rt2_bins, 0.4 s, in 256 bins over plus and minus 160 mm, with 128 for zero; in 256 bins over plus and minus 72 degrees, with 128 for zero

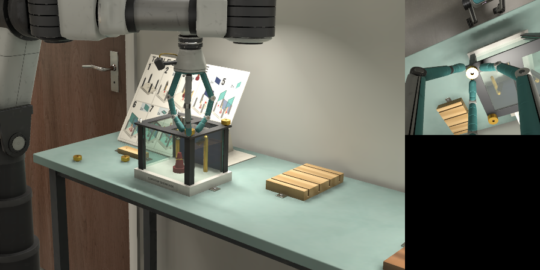R 393 -230 175, 0 0 -100, 79 61 0, 32, tips 0 -22 199, 19 11 199, -19 11 199. Base. Camera -795 -1332 637, 72 64 -28, 67 -74 1

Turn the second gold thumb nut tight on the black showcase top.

0 128 128 128 128 128 128 212 128 129 128 127 128 128 130 127 128 128 128 128
